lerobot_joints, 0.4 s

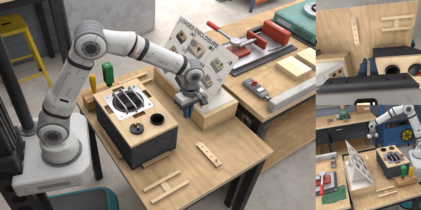R joints 3 22 99 0 59 67, 580 -28 226, 1 0 -100, -94 -35 0, 8. Torso joints 479. Base. Camera 249 -859 1143, 17 69 -70, 98 -22 2
{"j1.pos": 3.1, "j2.pos": 21.6, "j3.pos": 99.2, "j4.pos": -0.1, "j5.pos": 58.8, "j6.pos": 66.6, "grip.pos": 7, "t1.pos": 478.5, "forward.pos": 0.0, "left.pos": 0.0, "turn_left.pos": 0.0}

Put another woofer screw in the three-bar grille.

{"j1.pos": -4.1, "j2.pos": 9.8, "j3.pos": 112.4, "j4.pos": 0.1, "j5.pos": 57.8, "j6.pos": 73.7, "grip.pos": 0, "t1.pos": 478.5, "forward.pos": 0.0, "left.pos": 0.0, "turn_left.pos": 0.0}
